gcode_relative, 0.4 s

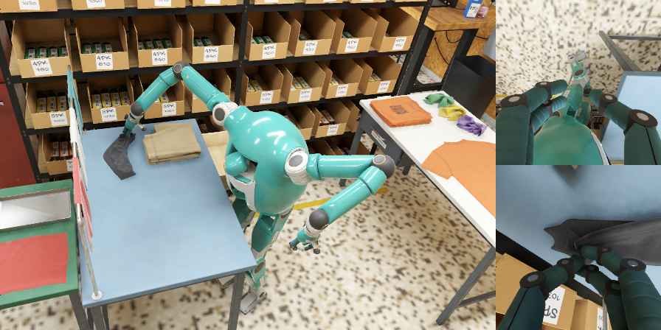R 269 -755 851, 5 -47 -88, 86 47 -20, 0, tips 0 -1 144, 12 11 145, -12 -2 146. L 162 415 961, -11 -23 -97, 91 -41 0, 27, tips 0 23 146, 12 -21 147, -12 -21 147. Base. Camera 1125 980 2279, -55 -52 -65, -74 66 10

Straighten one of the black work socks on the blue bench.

T1 G91 G1 X-2.6 Y-4.4 Z-0.6 A-3.2 B10.6 C-0.2 S0.0
